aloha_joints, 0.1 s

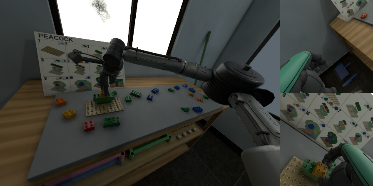R joints 133 39 -100 99 72 -73 66, 653 -107 91, 1 0 -100, 100 -4 1, 32, tips 15 22 124, 23 69 126, 6 69 125, -10 42 56, -22 42 51. L joints 144 104 -73 121 100 -98 14, 401 419 217, -1 0 -100, -100 9 1, 53, tips 15 -13 125, 21 -81 125, 4 -81 126, -12 -82 122, -27 -84 109. Torso joints 70. Base. Head -28 12. Camera 259 -44 342, 71 -47 -52, -44 -88 19
[2.512, 1.821, -1.281, 2.111, 1.744, -1.712, 0.240, 0.55, 0.015, -0.013, 0.125, 0.021, -0.081, 0.125, 0.004, -0.081, 0.126, -0.012, -0.082, 0.122, -0.027, -0.084, 0.109, 2.317, 0.686, -1.746, 1.731, 1.257, -1.272, 1.147, 0.34, 0.015, 0.022, 0.124, 0.023, 0.069, 0.126, 0.006, 0.069, 0.125, -0.010, 0.042, 0.056, -0.022, 0.042, 0.051, 0.070, 0.000, 0.000, 0.000, -0.497, 0.206]

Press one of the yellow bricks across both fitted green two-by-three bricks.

[2.512, 1.820, -1.281, 2.112, 1.744, -1.714, 0.242, 0.56, 0.015, -0.013, 0.125, 0.021, -0.082, 0.126, 0.004, -0.081, 0.126, -0.012, -0.082, 0.122, -0.027, -0.084, 0.109, 2.361, 0.807, -1.749, 1.813, 1.282, -1.292, 1.112, 0.53, 0.015, 0.012, 0.124, 0.023, 0.081, 0.126, 0.006, 0.081, 0.125, -0.010, 0.041, 0.060, -0.022, 0.041, 0.054, 0.070, 0.000, 0.000, 0.000, -0.496, 0.206]
